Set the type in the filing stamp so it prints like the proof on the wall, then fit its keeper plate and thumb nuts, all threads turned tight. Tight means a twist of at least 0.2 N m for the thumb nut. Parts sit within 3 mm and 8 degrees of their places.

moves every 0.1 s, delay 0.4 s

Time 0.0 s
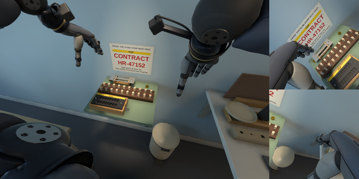C543 R541550318500600500553500585096t515488623i521606624m504606625r487607622l472604602e599510258 L455547354499600500447500415096t515512623i521394624m504394625r487393622l472396602e381519285

hold
Lm500502500
Li498500500m500519499r500511501l500502501
Li496500500m500544485r500542494l502524507
Li495500500m501555462r502564467l506554496
Lm502541456r503551448l507561468
Li498500500m502518469r502524456l505539455
Lm501504487r501504479l501511465
Lm501501493l500499483
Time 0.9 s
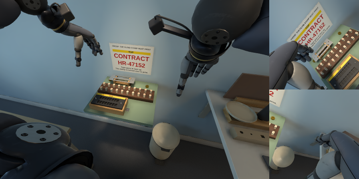C543 R541550318500600500553500585096t515488623i521606624m504606625r487607622l472604602e599510258 L455547354499600500447500415086t515512623i518395624m504427618r487422620l473410608e381519285

Lt500499500i500501500r500499495
R503500497 L503503506500504500500t500491501i500509501l501500497
R508500493 L508508515500510500500t500487501i500512501m500500499
R515500488 L512511523500514499500t500485501i500515501
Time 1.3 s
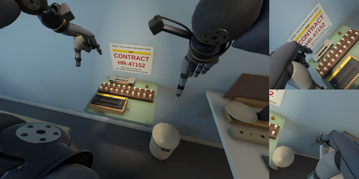C543 R541550318500600500553500585096t515488623i521606624m504606625r487607622l472604602e599510258 L455547354499600500447500415072t515512623i516395624m506456579r490461571l478461564e381519285

R522500482 L514513526500516500500t500487500i500514500
R525500478 L514514526500517500500t500487500i500513500
R526500477 L513514526500517500500t500486500i500512500e512507527
R521500480 L512513525500516500500t500487500i500512500e514490519
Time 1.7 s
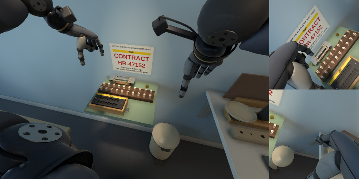C543 R543550316500600500553500585096t515488623i521606624m504606625r487607622l472604602e601510257 L457549358500600500439500421056t515502624i516405625m507456575r490460566l479461560e382521289

R515500486 L512511523500515500500t500490500i500512500
R509500492 L508507517501511499500t500491500i500511500
L504503508t500491500i500504500
Lt500497500i499504500
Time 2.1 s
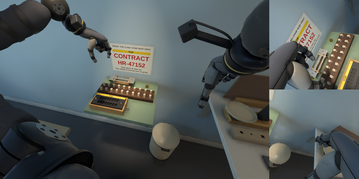C543 R554551306500600501553500585096t515488623i521606624m504606625r487607622l472604602e610512247 L463556370499600500420499439031t515485624i516422625m507456575r490460566l479461560e386528303

Lt500497500
L500500499500500500500t500496499i500506499m500500499l500500499
R501500500 Lt501483495i503517495m500500497r500500497l500500498
Lt500495499i501505499m499500500r500500499l500500499
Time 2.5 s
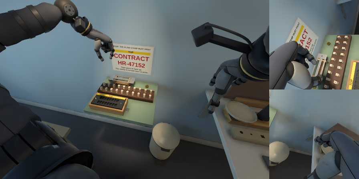C543 R557551303500600500553500585096t515488623i521606624m504606625r487607622l472604602e614513242 L466559376500600500413500450015t515474624i516433625m507456575r490460566l479461560e391523308

R501500500 Lt500503501i499495501m500500501r500500501l500500501
Ll500500501
Lr500500501
hold
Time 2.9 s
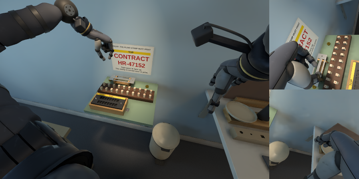C543 R557551303500600500553500585096t515488623i521606624m504606625r487607622l472604602e614513242 L466559376500600500413500450000t516464622i517444623m507456573r490460565l479461559e391523309

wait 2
Le499507502
Le499511504
Le499512504
L500509497500496500500
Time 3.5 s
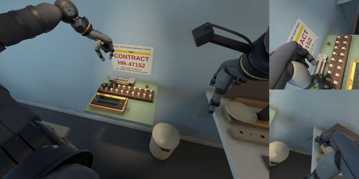C543 R557551303500600500553500585096t515488623i521606624m504606625r487607622l472604602e614513242 L466559376500600500413500450010t515471624i515436625m507456574r490460566l479461560e391523309

L500522493500489500500
L500533490500484500500
L501540487500482500500
L504542487500481501500
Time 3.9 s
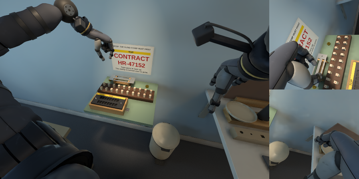C543 R557550303500600500553500585096t515488623i521606624m504606625r487607622l472604602e614513242 L466558376500600500413500450010t515471624i515436625m507456574r490460566l478461560e391527310

L504542488500480501500
L503538489500481501500
L508525493500487500500
L514514498500493500500e502490506
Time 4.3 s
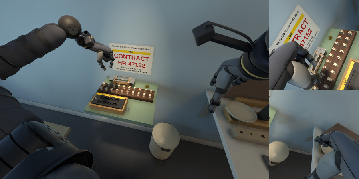C543 R557550303500600500553500585096t515488623i521606624m504606625r487607622l472604602e614513243 L466572372500600500426500432010t515471624i515436625m507456574r490460566l478461560e387549311

L518510503500496501500e510496514
R501500501 L521508506e520518518
L524507507500498500500e527529520
L533509509500497500500e537532524
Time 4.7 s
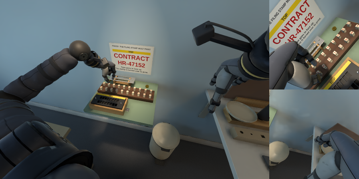C543 R557550303500600500553500585096t515488623i521606624m504606625r487607622l472604602e614513242 L469587367500600500446501416010t515471624i515436625m507456574r490460566l478461560e390567310

L544512511500496500500
L551513512500495500500
L553514513500495500500
L551514513500496500500
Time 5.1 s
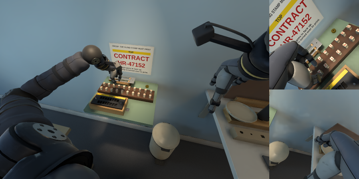C543 R557550303500600500553500585096t515488623i521606624m504606625r487607622l472604602e614513242 L478591369500600500451500413010t515471624i515436625m507456574r490460566l478461560e397572317

L548513512501496500500
L541511510501496500500
L534511508501496500500
L531520506500493499500
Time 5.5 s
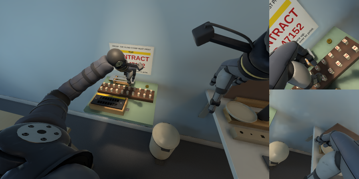C543 R557551303500600500553500585096t515488623i521606624m504606625r487607622l472604602e614513242 L499597375500600499457499410010t515471624i515436625m507456574r490460566l478461560e421585329

L531531504500490499500
L523534502501491500500
L513531500501494500500
L504519500
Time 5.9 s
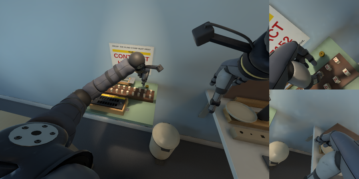C543 R557551303500600500553500585096t515488623i521606624m504606625r487607622l472604602e614513242 L518602379499600500463500407010t515471624i515436625m507456574r490460566l478461560e440589333

L500507500500499500500
L499501500500499500500
hold
Lt500497500i500501500
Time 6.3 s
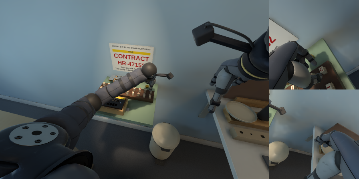C543 R557551303500600500553500585096t515488623i521606624m504606625r487607622l472604602e614513242 L528615380500600500474500403010t515471624i515436625m507456574r490460566l478461559e450595331

L500505500t499495500i500503500
L501511501
L501509501t500496500i501504500
Lt500496500i500504500
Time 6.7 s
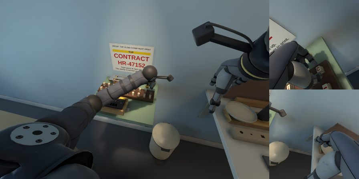C543 R557551303500600500553500585096t515488623i521606624m504606625r487607622l472604602e614513242 L529617381500600500476500403010t515471624i515436625m507456574r490460566l478461560e450596331

L500500500500499500500t500501500
Lt500497499i500502499m500500499r500500499
Lt501495498i501504498m500500497r500500497l500500497
Lt501492498i501504499l501500497
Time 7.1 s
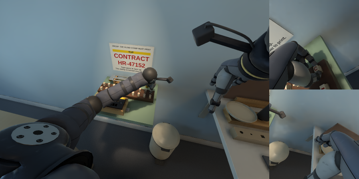C543 R557551303500600500553500585096t515488623i521606624m504606625r487607622l472604602e614513242 L529620381500600500476500403005t515467624i515438625m507456574r490460566l478461560e451597330

L500498500t501494499m500500497r500500497
L500491500500502500500m500500497r500500497l501499498
L499482499500504499500i500506498m500500497l500499498
L495477498500514499500m500500497r500499498
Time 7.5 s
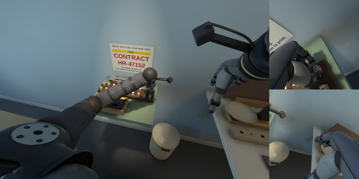C543 R557551303500600500553500585096t515488623i521606624m504606625r487607622l472604602e614513242 L529620381500600500476500403003t515466624i516440625m507456573r490460565l478461559e451597330

L490476496500526500500
L482481492500534500500e462485503
L475488489500539500500i501505499m500500499r500499498l500500499
L472494488500542499500
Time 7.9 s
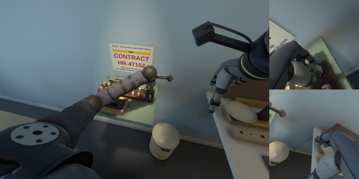C543 R557551303500600500553500585096t515488623i521606624m504606625r487607622l472604602e614513242 L529616381500600500474500404003t515465624i516439625m507456569r490460561l479460555e450595331

L474497489499543499500
L475499489499542500500
L476500490499542499500
L476501490499543499500
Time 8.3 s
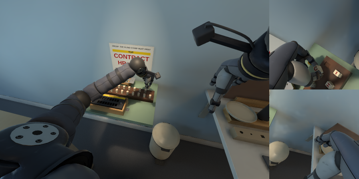C543 R557551303500600500553500585096t515488623i521606624m504606625r487607622l472604602e614513242 L521609378499600500431500427003t515466624i516440625m507456568r490459560l479460555e435589332

L477500490500543500500
L477500490500542500500
L477501489499542500500
L477500489499543500500
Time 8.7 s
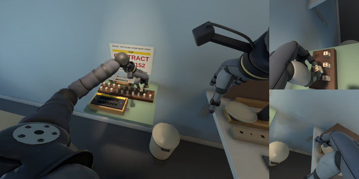C543 R557551303500600500553500585096t515488623i521606624m504606625r487607622l472604602e614513242 L510608373500600500401500484003t515466624i516440625m507456567r490458559l478460554e424585330

L477500489499543500500
L476501489499543501500e505482510
L475500489500543501500e498471511
L472499489500542501500e494470508
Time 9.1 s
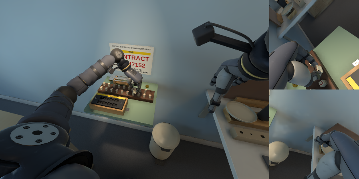C543 R557551303500600500553500585096t515488623i521606624m504606625r487607622l472604602e614513242 L500608368500600501411500546003t515466624i516440625m507456567r490458559l478460554e425582332

L470500487500542501500e492470506
L471502487500538501500e489470503
L473503488499532501500e489473501
L482509492499521501500e492480500
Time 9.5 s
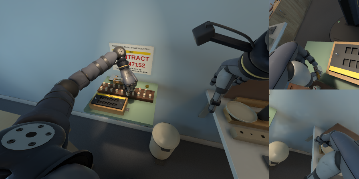C543 R557550303500600500553500585096t515488623i521606624m504606625r487607622l472604602e614513242 L489608364501600501458500591003t515466624i516440625m507456567r490458559l478460554e427575336

L492515497499510501500e497490500
L498511500e500497500
L500504500
L500501500500500500500
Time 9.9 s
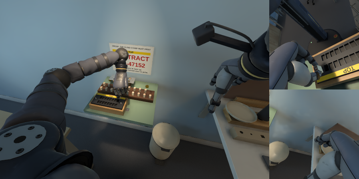C543 R557550303500600500553500585096t515488623i521606624m504606625r487607622l472604602e614513242 L477609358501600501514499599003t515466624i516440625m507456567r490458559l478460554e422562337

hold
hold
L501500500
L503500500e501495501
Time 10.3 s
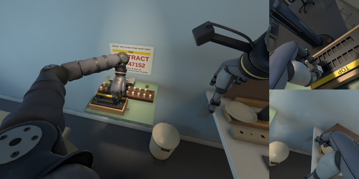C543 R557551303500600500553500585096t515488623i521606624m504606625r487607622l472604602e614513242 L475613357500600500523500597003t515466624i516440625m507456567r490458559l478460554e421560337

L502502500e501495501
L501503500e501496501
L500505500
L500505500
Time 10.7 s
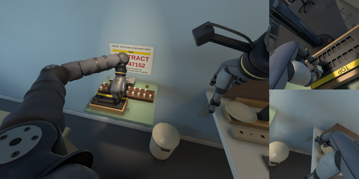C543 R557551303500600500553500585096t515488623i521606624m504606625r487607622l472604602e614513242 L475613357500600500523500597003t515466624i516440625m507456567r490458559l478460554e422560337

L500505499
L500503499
L500501500
hold
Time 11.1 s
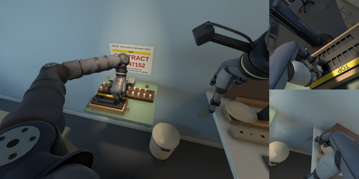C543 R557550303500600500553500585096t515488623i521606624m504606625r487607622l472604602e614513242 L476615358500600500523500597003t515466624i516440625m507456567r490458559l478460554e422558338

hold
L500501500t500496499i500504499
Lt500499500i500501500
Lt500501500i500499500
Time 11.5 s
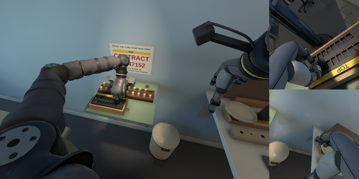C543 R557550303500600500553500585096t515488623i521606624m504606625r487607622l472604602e614513242 L476616358500600500523500597003t515466624i516440625m507456567r490458559l478460554e422559338

L500499500t500502500i500498500
L500497500t500503500i500497500
L500495500500498500500t500504500i500496500
L499489501500493500500t500504500m500500502r500500502l500500501
L497484503501486500500m500501503r500502503l500500503
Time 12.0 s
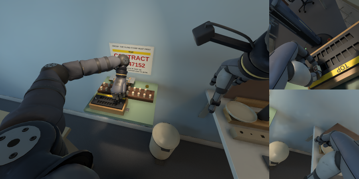C543 R557550303500600500553500585096t515488623i521606624m504606625r487607622l472604602e614513242 L476616358500600500523500597004t515467625i516439626m507456567r490458559l478460554e422559338

L492487509501474500500i499500500m500502504r500502503
L488493515500463500500m499501504r500502503l500500503
L486498518499456500500r500500502
L486500518500454500500r500500502e472494483
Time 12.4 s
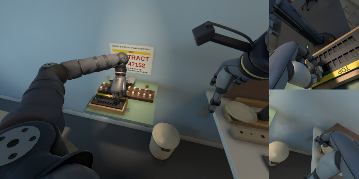C543 R557550303500600500553500585096t515488623i521606624m504606625r487607622l472604602e614513242 L475612358500600500516500599010t515471625i516435626m507456568r490459560l478460554e421558338

L487500517501454499500m500499502r500500502l500500501
L487499515501455499500r500500502
L488499514500455500500r500499502l501501502
L488500515500454500500l501501501
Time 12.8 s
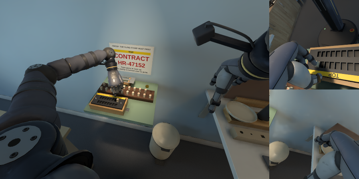C543 R557550303500600500553500585096t515488623i521606624m504606625r487607622l472604602e614513242 L470610364499600500458500591010t515472625i515435626m506457572r490461563l478460558e413557333

L488500515501454499500
L488500514501454500500
L488500514500454500500
L489500514501455500500
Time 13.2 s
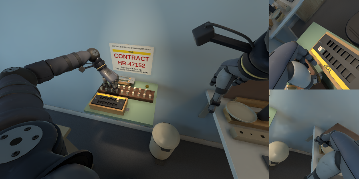C543 R557551303500600500553500585096t515488623i521606624m504606625r487607622l472604602e614513242 L465610372499600500409499542011t515472625i515435626m506457574r490460566l479461559e400554324

L489500514501457500500
L490501514501459500500
L490504514501461500500
L490507513501462500500
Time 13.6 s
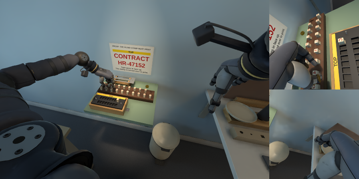C543 R557551303500600500553500585096t515488623i521606624m504606625r487607622l472604602e614513242 L459610379499600499404499473011t515472625i515435626m506457574r490460566l479461559e390551314

L491511511500464500500
L495516508500468500500
L498517504501476500500
L499510501501488501500
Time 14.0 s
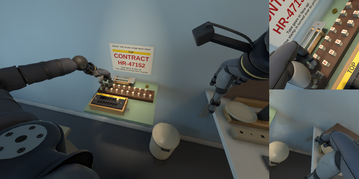C543 R557551303500600500553500585096t515488623i521606624m504606625r487607622l472604602e614513242 L454611385500600500438500422011t515472625i515435626m506457574r490460566l479461559e386549309

hold
hold
L501500500500500500500
hold
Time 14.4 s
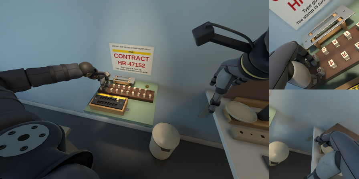C543 R557551303500600500553500585096t515488623i521606624m504606625r487607622l472604602e614513242 L452617388501600501475501403011t515472625i515435626m506457574r490460566l479461559e387550311

L500503500t501494500i501506500
L500509499
L500512499499501500500t500494500i500506500
L500507499t500495500i501506500
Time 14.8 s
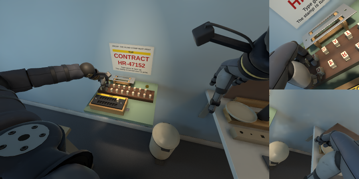C543 R557551303500600500553500585096t515488623i521606624m504606625r487607622l472604602e614513242 L453617388500600501476501403011t515472625i515435626m506457574r490460566l479461559e388550311

L501502500500500500500t500496498i501505498r500500499
Lt500495498i501507497m500500497r500500497l500500498
hold
Lt501494498i501505498m500500497r500500497l500500497
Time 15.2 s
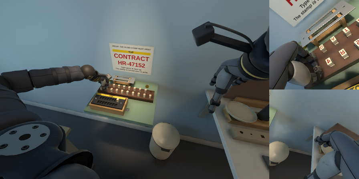C543 R557551303500600500553500585096t515488623i521606624m504606625r487607622l472604602e614513242 L452621388500600500476500403004t515467625i515440626m506457574r490460566l479461559e388551312

L500499500i501504499m500500497r500500497
L500495500500501500500m500500497l501499498
L500487499500503500500
L501481499500509500500i500506498m500500497r499499498l500499498
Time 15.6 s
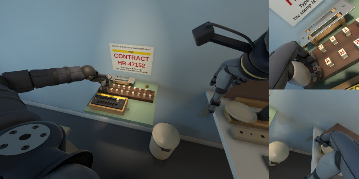C543 R557551303500600500553500585096t515488623i521606624m504606625r487607622l472604602e614513242 L453621388500600500476500403003t515467624i516441625m506456571r490460564l479461558e388551312

L502480497500521500500
L503481494500532500500
L505484492500536500500
L507488490500537500500
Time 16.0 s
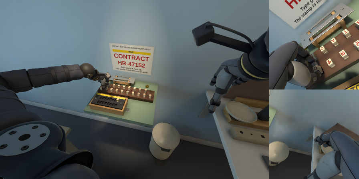C543 R557551303500600500553500585096t515488623i521606624m504606625r487607622l472604602e614513242 L453617387500600500472500404003t515466624i516440626m506456568r491460561l479460555e388551311

L508492488500539500500
L509495487500541499500
L509497486500541499500
L509499486500541500500
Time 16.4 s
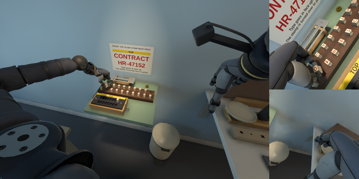C543 R557551303500600500553500585096t515488623i521606624m504606625r487607622l472604602e614513242 L454610385500600500436500423003t515466624i516441625m506456567r490459560l478459554e386549309

Re500500500 L509500487500541500500e517505521
L509501487500541500500
L509499488500541500500
L509501486499541501500
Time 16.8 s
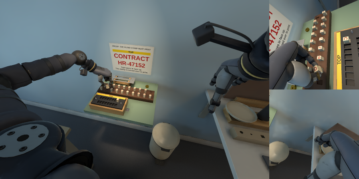C543 R557551303500600500553500585096t515488623i521606624m504606625r487607622l472604602e614513242 L458608379500600500402500481003t515466624i516441625m506456567r490459560l478459554e389550312

L509501486500541501500
L509501487500541501500
L509500487500541501500e525503519
L509500486500541501500e524500517
